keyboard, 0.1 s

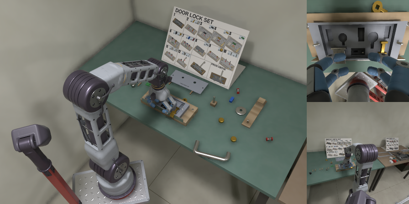R -70 1086 858, 0 100 -1, 80 -1 -60, 48, tips 18 -34 133, 18 30 131, -18 30 130, -18 -30 130. Base. Camera 1143, -8 77 63, 100 10 0

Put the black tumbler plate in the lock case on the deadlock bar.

> a3 r9 w22 q8 thumb 0 2 -1
